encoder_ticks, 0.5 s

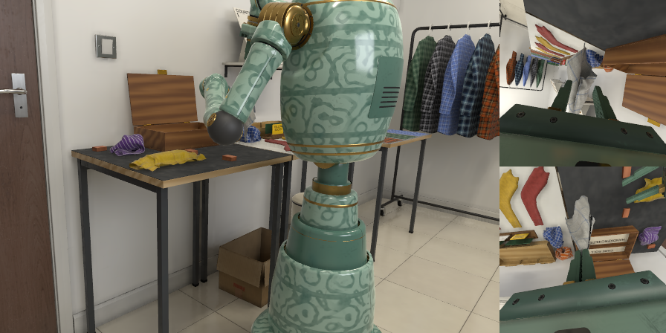R joints 117 28 -89 105 133 -115 109, 468 -91 1178, 27 -2 -96, -11 99 -6, 2. L joints 12 30 -25 126 79 -60 -13, 412 50 985, 40 -84 -37, 90 43 0, 40. Torso joints 358. Base. Camera -597 1108 1094, 64 -74 -22, -75 -66 4
3375,2363,1036,3243,3560,745,3283,2,2181,2395,1765,3483,2944,1365,1902,40,358,0,0,2048

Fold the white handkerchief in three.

3416,2348,982,3219,3574,782,3443,3,2155,2363,1767,3504,2861,1368,1952,40,358,0,0,2048
